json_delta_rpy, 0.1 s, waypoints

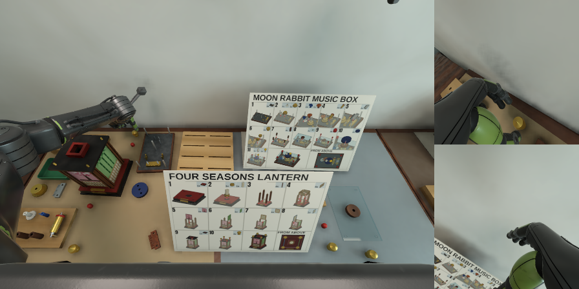R 530 -290 571, -1 0 -100, 100 0 -1, 96, tips 15 -12 123, 21 106 124, 4 106 125, -13 107 122, -28 104 102. L 618 371 72, 13 -7 -99, -50 -86 -1, 46, tips 15 -16 124, 24 -77 125, 6 -78 125, -9 -41 66, -21 -39 60. Base. Head 0 55. Camera 96 0 682, 57 0 -82, 0 -100 0

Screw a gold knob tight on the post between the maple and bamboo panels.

{"right": {"position": {"x": 0.2, "y": 0.2, "z": 0.0}, "thumb": {"thumb_x": 0.0, "thumb_y": 0.1, "thumb_z": 0.0}, "index": {"index_x": 0.0, "index_y": -0.1, "index_z": 0.0}, "middle": {"middle_x": 0.0, "middle_y": -0.1, "middle_z": 0.0}, "ring": {"ring_x": 0.0, "ring_y": -0.1, "ring_z": 0.0}}, "left": {"position": {"x": 1.9, "y": 1.4, "z": -23.5}, "rotation": {"roll": 0.0, "pitch": 0.1, "yaw": -0.1}, "thumb": {"thumb_x": 0.1, "thumb_y": -0.6, "thumb_z": 0.4}, "index": {"index_x": 0.0, "index_y": -0.5, "index_z": 0.0}, "middle": {"middle_x": 0.0, "middle_y": -0.2, "middle_z": 0.1}, "ring": {"ring_x": 0.0, "ring_y": 0.0, "ring_z": -0.7}, "little": {"little_x": -0.5, "little_y": 0.0, "little_z": -0.1}}, "head": {"pan": -0.2, "tilt": -0.1}}
